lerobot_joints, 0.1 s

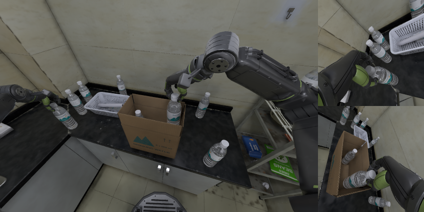R joints 92 36 -64 116 77 -85 31, 440 -51 1165, 9 -7 -99, 69 72 1, 19, tips 14 31 123, 24 65 125, 5 65 125, -10 43 56, -22 42 51. L joints 61 69 -52 54 74 -49 -3, 554 652 992, 8 9 -99, -96 -27 -10, 52, tips 15 -14 124, 23 -80 125, 7 -80 125, -10 -40 66, -21 -39 60. Torso joints 466. Base. Head 2 44. Camera 106 4 1439, 72 2 -69, 3 -100 0
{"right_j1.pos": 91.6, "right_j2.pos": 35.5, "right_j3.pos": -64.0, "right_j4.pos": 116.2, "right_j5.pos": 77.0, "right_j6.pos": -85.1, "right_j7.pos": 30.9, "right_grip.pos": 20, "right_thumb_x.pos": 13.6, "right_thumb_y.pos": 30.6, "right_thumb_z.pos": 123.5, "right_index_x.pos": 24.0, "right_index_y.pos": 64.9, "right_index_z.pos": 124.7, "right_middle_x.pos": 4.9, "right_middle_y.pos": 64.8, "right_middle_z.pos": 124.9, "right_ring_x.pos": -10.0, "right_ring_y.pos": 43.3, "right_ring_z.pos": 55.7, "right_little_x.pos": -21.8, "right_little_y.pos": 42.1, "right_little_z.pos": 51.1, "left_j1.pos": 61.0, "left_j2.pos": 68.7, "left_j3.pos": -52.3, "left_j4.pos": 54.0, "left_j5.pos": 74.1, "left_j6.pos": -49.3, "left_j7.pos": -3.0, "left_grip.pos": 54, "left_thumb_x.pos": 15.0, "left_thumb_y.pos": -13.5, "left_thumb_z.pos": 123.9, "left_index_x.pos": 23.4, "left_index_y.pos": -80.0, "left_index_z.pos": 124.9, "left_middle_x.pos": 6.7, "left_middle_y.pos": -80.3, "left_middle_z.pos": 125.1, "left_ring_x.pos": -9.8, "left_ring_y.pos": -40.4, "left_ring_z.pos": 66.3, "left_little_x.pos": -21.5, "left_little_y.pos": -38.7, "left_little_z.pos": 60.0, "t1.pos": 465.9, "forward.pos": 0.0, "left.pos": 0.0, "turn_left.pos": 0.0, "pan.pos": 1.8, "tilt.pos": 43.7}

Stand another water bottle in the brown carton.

{"right_j1.pos": 87.4, "right_j2.pos": 35.9, "right_j3.pos": -67.4, "right_j4.pos": 120.1, "right_j5.pos": 70.5, "right_j6.pos": -83.3, "right_j7.pos": 32.9, "right_grip.pos": 5, "right_thumb_x.pos": 16.4, "right_thumb_y.pos": 56.8, "right_thumb_z.pos": 113.4, "right_index_x.pos": 21.7, "right_index_y.pos": 51.1, "right_index_z.pos": 119.9, "right_middle_x.pos": 5.2, "right_middle_y.pos": 50.8, "right_middle_z.pos": 118.0, "right_ring_x.pos": -10.4, "right_ring_y.pos": 42.9, "right_ring_z.pos": 55.7, "right_little_x.pos": -21.4, "right_little_y.pos": 41.9, "right_little_z.pos": 51.2, "left_j1.pos": 61.0, "left_j2.pos": 68.7, "left_j3.pos": -52.3, "left_j4.pos": 54.0, "left_j5.pos": 74.2, "left_j6.pos": -49.3, "left_j7.pos": -3.1, "left_grip.pos": 54, "left_thumb_x.pos": 15.1, "left_thumb_y.pos": -13.2, "left_thumb_z.pos": 123.9, "left_index_x.pos": 23.4, "left_index_y.pos": -80.2, "left_index_z.pos": 124.9, "left_middle_x.pos": 6.7, "left_middle_y.pos": -80.4, "left_middle_z.pos": 125.1, "left_ring_x.pos": -9.9, "left_ring_y.pos": -40.6, "left_ring_z.pos": 66.0, "left_little_x.pos": -21.0, "left_little_y.pos": -39.2, "left_little_z.pos": 59.6, "t1.pos": 466.0, "forward.pos": 0.0, "left.pos": 0.0, "turn_left.pos": 0.0, "pan.pos": 1.8, "tilt.pos": 43.7}
